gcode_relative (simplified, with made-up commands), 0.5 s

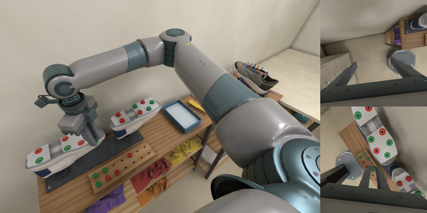R 507 -4 198, 0 0 -100, 77 -63 0, 20. L 426 534 296, 0 0 -100, 0 -100 0, 128. Base. Head -33 44. Camera 123 -43 658, 60 -40 -69, -55 -83 0

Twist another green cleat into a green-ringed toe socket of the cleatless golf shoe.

T1 G91 G1 X56.1 Y9.5 Z-15.1 A0.0 B0.2 C12.9 S0.0
T2 G91 G1 X0.4 Y0.1 Z-0.2
